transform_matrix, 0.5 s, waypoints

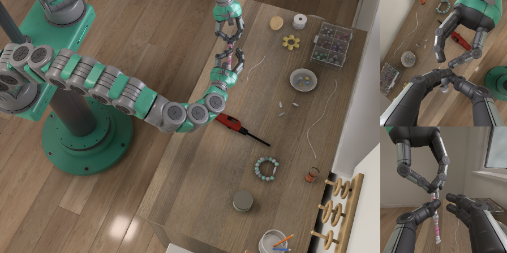R 820 99 261, 5 100 -5, 100 -5 1, 10, tips 0 -14 145, 12 12 147, -12 12 147. L 806 135 292, 29 -20 -94, -88 -43 -18, 1, tips 0 16 145, 12 8 141, -12 -10 148. Camera 982 -730 1420, -17 40 -90, 95 31 -4
right matrix: -0.009 0.999 0.052 0.820 0.055 -0.051 0.997 0.099 0.998 0.012 -0.054 0.261; gripper: 0.010; thumb: 0.000 -0.014 0.145; index: 0.012 0.012 0.147; middle: -0.012 0.012 0.147
left matrix: 0.366 -0.884 0.290 0.806 -0.882 -0.429 -0.196 0.135 0.298 -0.184 -0.937 0.292; gripper: 0.001; thumb: 0.000 0.016 0.145; index: 0.012 0.008 0.141; middle: -0.012 -0.010 0.148

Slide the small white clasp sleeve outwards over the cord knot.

right matrix: 0.180 0.984 -0.004 0.813 0.009 0.003 1.000 0.108 0.984 -0.180 -0.008 0.256; thumb: 0.000 -0.015 0.146; index: 0.012 0.013 0.147; middle: -0.012 0.013 0.147
left matrix: 0.366 -0.884 0.290 0.806 -0.882 -0.429 -0.196 0.135 0.297 -0.184 -0.937 0.292; gripper: 0.000; thumb: 0.000 0.001 0.138; index: 0.012 0.010 0.140; middle: -0.012 0.017 0.134
